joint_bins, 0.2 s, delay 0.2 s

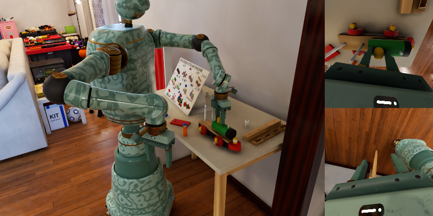R joints 82 95 -94 118 -123 88 -76, 320 -467 181, 0 0 -100, -96 26 0, 68. L joints 94 -1 -120 68 121 -74 121, 495 -11 116, 0 1 -100, 55 -83 -1, 37. Torso joints 373. Base. Camera 561 -1125 711, -28 86 -43, 96 28 -6

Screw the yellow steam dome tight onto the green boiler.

128 128 128 128 128 128 128 158 128 128 128 128 128 128 128 0 128 128 128 128
